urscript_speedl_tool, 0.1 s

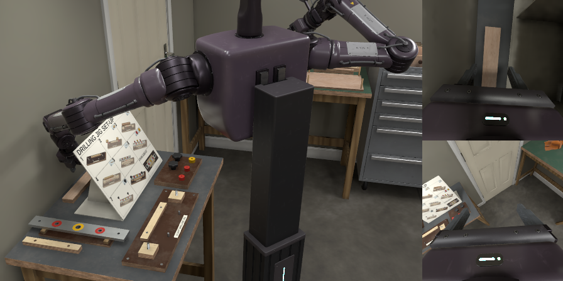R 291 452 1676, -58 66 48, 68 7 73, 110. L -512 897 1432, 9 91 40, 97 0 -23, 70. Base. Camera 968, 0 47 88, 100 1 0

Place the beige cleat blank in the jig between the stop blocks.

speedl(in_tool([0.000, 0.000, 0.000, 0.00, 0.00, 0.00]), a=5) # right
rq_move(0) # right
speedl(in_tool([-0.020, 0.004, 0.044, 0.00, 0.00, 0.00]), a=5) # left
rq_move(92) # left
set_base([0.000, 0.000, 0.00])
